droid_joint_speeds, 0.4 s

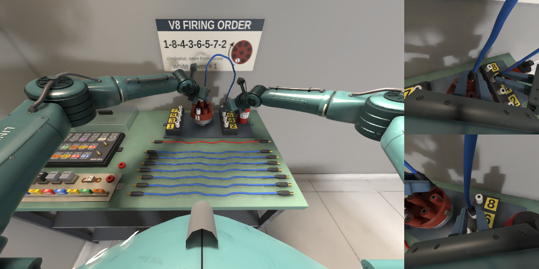R joints 92 31 -108 72 79 -27 23, 698 -118 94, 66 38 -65, 50 -87 0, 19. L joints 95 12 -104 60 77 -33 31, 712 -10 144, 67 -39 -63, -51 -86 0, 19. Torso joints 375. Base. Head 0 43. Camera 112 0 458, 73 0 -68, 0 -100 0

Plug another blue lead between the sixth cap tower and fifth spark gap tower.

[0.04, 0.08, -0.01, 0.12, -0.07, -0.03, 0.08, 0.83, 0.04, 0.08, -0.01, 0.14, -0.06, -0.02, 0.10, 0.83, 0.000, 0.000, 0.000, 0.000, 0.00, 0.00]
